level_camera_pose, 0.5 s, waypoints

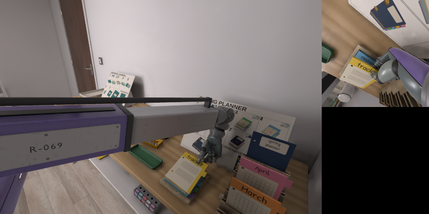R 167 456 488, -65 42 -63, 31 91 28, 1, tips 14 39 122, 24 54 121, 7 55 123, -8 28 64, -17 31 56. Base. Camera 517, 0 38 92, 100 -1 0
R542614372435542437531591528001t500500500i500500500m500500500r500500500l500500500 B500500500

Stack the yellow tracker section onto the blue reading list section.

R542618372438546436539588526000t503516493i499496499m498491496r500500499l501500501
